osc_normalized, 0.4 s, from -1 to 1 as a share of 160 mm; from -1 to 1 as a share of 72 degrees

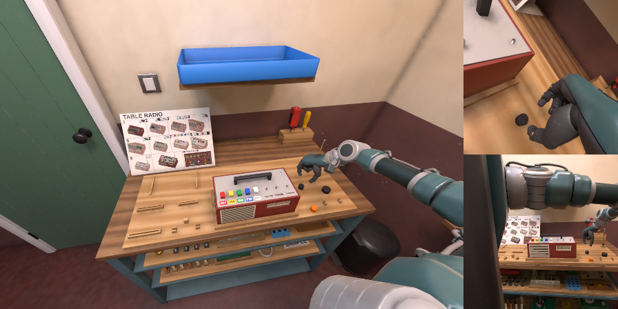R 396 -573 94, 1 0 -100, 99 15 1, 21, tips 15 21 124, 15 72 125, 6 43 74, -10 40 66, -21 39 60. Base. Head -31 40. Camera 125 -50 636, 66 -39 -64, -51 -86 0

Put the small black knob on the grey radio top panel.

[-0.002, -0.004, -0.089, -0.001, 0.006, 0.005, 0.56, 0.000, 0.000, 0.000, 0.000, 0.000, 0.000, 0.000, 0.000, 0.000, 0.000, 0.000, 0.000, 0.000, 0.000, 0.000, 0.000, 0.000, 0.000, 0.000, 0.000]
